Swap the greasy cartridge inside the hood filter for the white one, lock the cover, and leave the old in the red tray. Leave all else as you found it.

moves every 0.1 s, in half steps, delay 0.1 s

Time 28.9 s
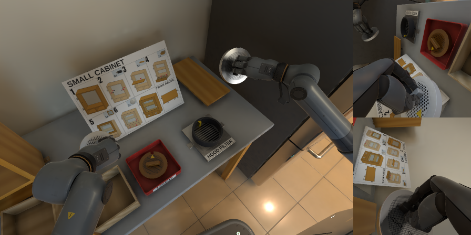C556 R558627394465555576410458489007t518535623i525559625m506558625r487557621e648640298 L447636313454568557413476457006t516465623i524443625m506442625r487445620e449592191

L591506534481550506500e468486577
L583508540477544503500e471518594
L584510546476542500500e478546608
L587512549474542496500
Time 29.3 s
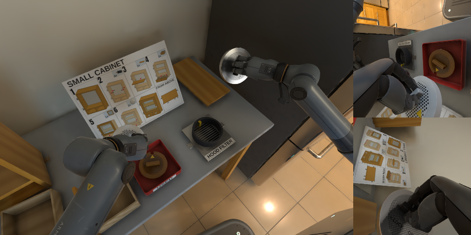C556 R558627394466555576410458489007t518535623i525559625m506558625r487557621e648640298 L470639322474576559405468500006t516465623i524443625m506442625r487445620e443594210

L591514552472542497500
L593514553472542497500
L593512553472542497500
L593512553473544499500
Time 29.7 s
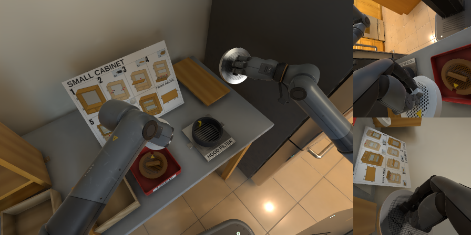C556 R558627395466555576410458490007t518535623i525559625m506558625r487557621e648640298 L488642332491587549409473532006t516465623i524443625m506442625r487445620e446604240

L593512553473544499500
Rt505544473m500482489 L593514553473542499500t506470486i498521490m500511494
L594514555472542497500
L592516551473540499500
